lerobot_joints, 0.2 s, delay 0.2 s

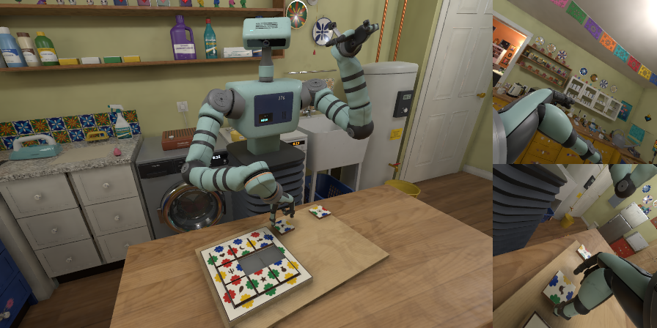R joints 36 36 -21 92 115 -111 -26, 453 -175 50, 0 0 -100, -12 99 0, 40, tips 13 3 105, 13 75 106, 5 36 62. L joints 68 12 -5 126 55 -100 124, 452 3 548, 32 -94 -10, -91 -28 -30, 81, tips 13 10 103, 18 -89 104, 3 -89 105. Torso joints 296. Camera 941 -482 487, -85 34 -40, 39 92 -5
{"right_j1.pos": 36.0, "right_j2.pos": 36.3, "right_j3.pos": -20.8, "right_j4.pos": 91.9, "right_j5.pos": 115.4, "right_j6.pos": -110.6, "right_j7.pos": -26.0, "right_grip.pos": 50, "right_thumb_x.pos": 12.8, "right_thumb_y.pos": 2.9, "right_thumb_z.pos": 104.7, "right_index_x.pos": 12.8, "right_index_y.pos": 74.8, "right_index_z.pos": 105.6, "right_middle_x.pos": 5.4, "right_middle_y.pos": 36.3, "right_middle_z.pos": 61.9, "left_j1.pos": 68.4, "left_j2.pos": 12.4, "left_j3.pos": -4.5, "left_j4.pos": 126.4, "left_j5.pos": 55.2, "left_j6.pos": -100.2, "left_j7.pos": 124.0, "left_grip.pos": 100, "left_thumb_x.pos": 12.7, "left_thumb_y.pos": 10.3, "left_thumb_z.pos": 103.3, "left_index_x.pos": 17.8, "left_index_y.pos": -89.0, "left_index_z.pos": 104.3, "left_middle_x.pos": 3.4, "left_middle_y.pos": -89.5, "left_middle_z.pos": 105.3, "t1.pos": 296.0}

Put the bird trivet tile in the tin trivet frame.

{"right_j1.pos": 34.7, "right_j2.pos": 34.8, "right_j3.pos": -20.8, "right_j4.pos": 90.1, "right_j5.pos": 112.8, "right_j6.pos": -109.3, "right_j7.pos": -28.8, "right_grip.pos": 50, "right_thumb_x.pos": 12.8, "right_thumb_y.pos": 2.3, "right_thumb_z.pos": 104.7, "right_index_x.pos": 12.8, "right_index_y.pos": 75.0, "right_index_z.pos": 105.6, "right_middle_x.pos": 5.5, "right_middle_y.pos": 36.4, "right_middle_z.pos": 61.8, "left_j1.pos": 68.4, "left_j2.pos": 12.4, "left_j3.pos": -4.5, "left_j4.pos": 126.4, "left_j5.pos": 55.2, "left_j6.pos": -100.2, "left_j7.pos": 124.0, "left_grip.pos": 100, "left_thumb_x.pos": 12.7, "left_thumb_y.pos": 10.2, "left_thumb_z.pos": 103.3, "left_index_x.pos": 17.8, "left_index_y.pos": -89.0, "left_index_z.pos": 104.3, "left_middle_x.pos": 3.4, "left_middle_y.pos": -89.4, "left_middle_z.pos": 105.3, "t1.pos": 296.0}
